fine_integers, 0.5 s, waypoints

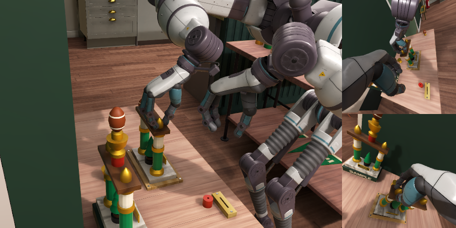R 734 147 211, 1 0 -100, 98 -19 1, 11, tips 17 45 152, 35 77 154, 8 77 154. L 656 361 296, 0 0 -100, -57 82 0, 39, tips 22 -28 153, 33 -87 154, 9 -88 154. Base. Camera 1096 944 698, -39 -79 -47, -91 41 6
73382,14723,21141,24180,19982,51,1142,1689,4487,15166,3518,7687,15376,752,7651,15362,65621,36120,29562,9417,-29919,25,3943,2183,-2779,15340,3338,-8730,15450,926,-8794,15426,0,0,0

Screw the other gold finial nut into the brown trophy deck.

73664,14640,21319,24290,19857,33,1394,1692,4381,15169,3512,7797,15376,751,7752,15362,65652,36122,29510,9417,-29915,20,3930,2171,-2766,15343,3341,-8725,15452,922,-8750,15423,17,-4,0
